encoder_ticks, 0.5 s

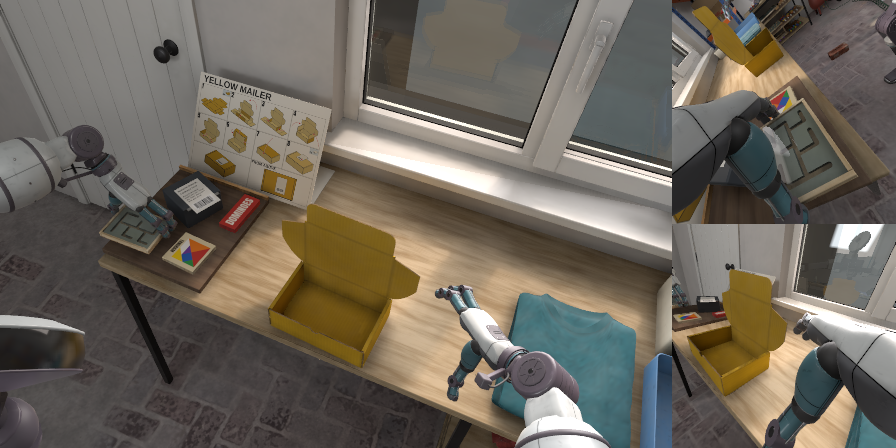R joints 75 79 -56 100 125 -39 -24, 691 -384 931, 0 50 -87, 87 42 24, 119, tips 21 -45 130, 30 159 131, 5 160 132. L joints 90 62 -67 76 113 -73 -84, 739 454 832, 7 2 -100, -5 100 2, 119, tips 21 25 145, 30 -142 146, 6 -141 146. Torso joints 422. Base. Camera 101 -394 1895, 61 27 -75, 43 -90 3
2902,2943,1406,3190,3468,1609,1771,119,21,-45,130,30,159,131,5,160,132,3067,2756,1284,2911,3338,1214,1087,119,21,25,145,30,-142,146,6,-141,146,422,0,0,2048

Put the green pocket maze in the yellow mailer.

2901,2945,1406,3191,3470,1609,1769,119,21,-45,130,30,159,131,5,161,132,3104,2769,1275,2937,3344,1196,1119,119,21,13,148,30,-132,149,6,-138,147,421,0,0,2048
